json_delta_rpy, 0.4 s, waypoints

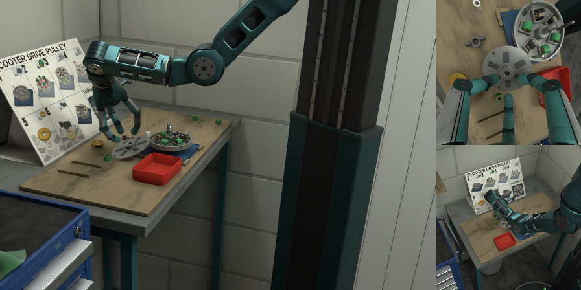R 301 -397 83, -30 16 -94, 28 96 7, 40, tips 0 -29 152, 25 14 152, -25 14 152. Base. Camera 1057 730 594, -66 -66 -37, -72 69 6

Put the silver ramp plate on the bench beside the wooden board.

{"arm": {"position": {"x": -7.1, "y": -4.1, "z": -1.4}, "rotation": {"roll": 1.1, "pitch": 2.3, "yaw": 1.3}, "grip": 0.28, "thumb": {"thumb_x": 0.0, "thumb_y": 0.1, "thumb_z": 0.2}, "index": {"index_x": 0.3, "index_y": 0.0, "index_z": 0.1}, "middle": {"middle_x": -0.3, "middle_y": 0.0, "middle_z": 0.1}}, "base": {"forward": -0.2, "left": 0.0, "turn_left": -0.1}}
